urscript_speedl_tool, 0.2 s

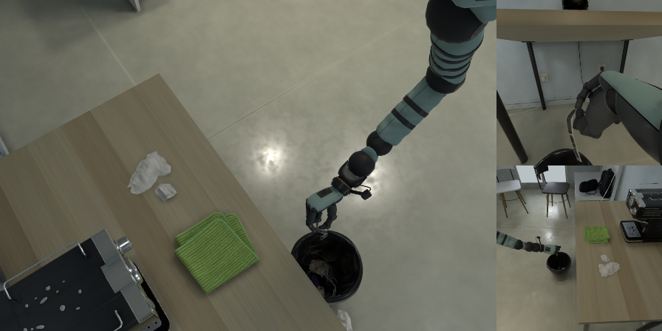R 202 1364 415, -11 72 -69, -94 -29 -16, 0, tips 15 38 109, 21 49 110, 5 45 65, -12 42 57, -28 40 52. Base. Camera 1900, 0 91 42, 100 0 0

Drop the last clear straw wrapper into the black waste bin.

speedl(in_tool([-0.087, -0.118, 0.189, 0.31, 0.06, 0.04]), a=5)
rq_move(255)
set_thumb([0.000, 0.000, 0.000])
set_index([0.000, 0.000, 0.000])
set_middle([0.000, 0.000, 0.000])
set_ring([0.000, 0.000, 0.000])
set_little([0.000, 0.000, 0.000])
set_base([0.000, 0.000, 0.00])
